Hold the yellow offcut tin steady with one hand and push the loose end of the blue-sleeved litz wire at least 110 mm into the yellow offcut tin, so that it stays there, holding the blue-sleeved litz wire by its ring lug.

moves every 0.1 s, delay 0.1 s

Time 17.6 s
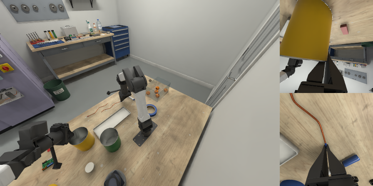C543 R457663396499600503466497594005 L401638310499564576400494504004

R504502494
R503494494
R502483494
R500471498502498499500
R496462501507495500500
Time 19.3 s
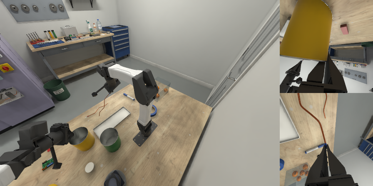C543 R440622382485586549425458551005 L401638310499564576400494504003

R478466480516485503500
R478466479516485503500
R479465478516485503500
R480466476516485504500
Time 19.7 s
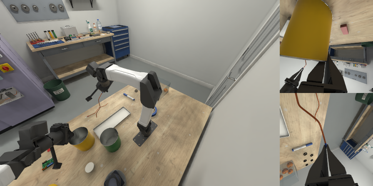C543 R431610373471574561419448525005 L401638310499564576400494504003

R480466473516485504500
R481466470516485505500
R482467468516486504500
R482468467516486504500
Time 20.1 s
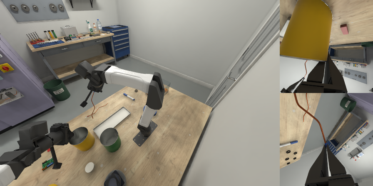C543 R424599362455559567419442497005 L401638310499564576400494504003

R483469466516485504500
R484468465516485505500
R486467463516485505500
R487471460516486504500
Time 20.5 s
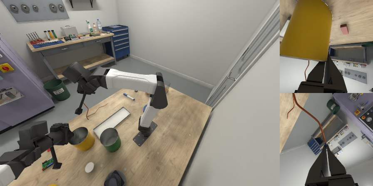C543 R417587348439542567425442468005 L401638310499564576400494504003

R488476456516486503500
R488479450515485503500
R489485451513486502500
R489488452512486501500
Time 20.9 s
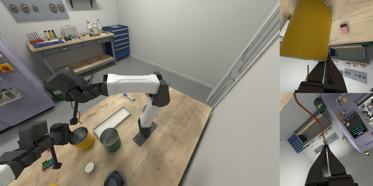C543 R412579330425527561435450443005 L401638310499564576400494504003

R490493461510489500500
R492497471507493500500
R495499481504496500500
R497499491502498501500
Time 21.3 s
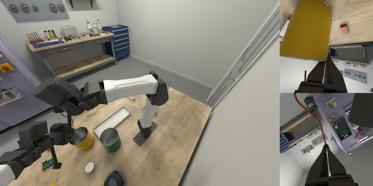C543 R408577316418521553444457429005 L401638310499564576400494504003

hold
hold
hold
hold
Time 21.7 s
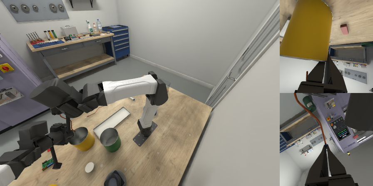C543 R408577315417520552445457428005 L401638310499564576400494504003

hold
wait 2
R501503499
R502508498500500500500
R502516499499500499500
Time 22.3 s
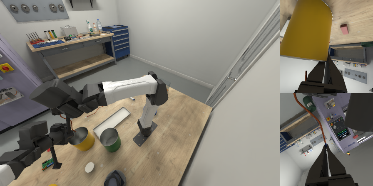C543 R408577315417520552445458428005 L401638310499564576400494504003

R501523500497500500500
R502531498495500500500
R502536498494500500500
R502537500493500500500
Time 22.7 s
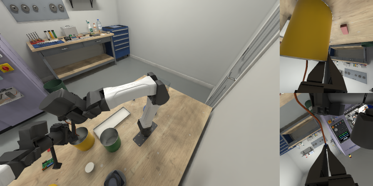C543 R409588314417523551444456430005 L401638310499564576400494504003

R501537501493500500500
R500533502493500500500
R499530503494500500500
R499527505494500500500
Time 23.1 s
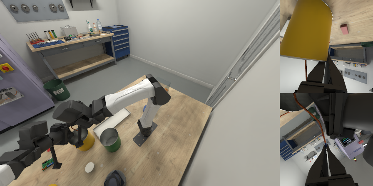C543 R409603315418529549443451434005 L401638310499564576400494504003

R498524507495500500500
R497521507496500500500
R497520507496500500500
R497519506496500500500
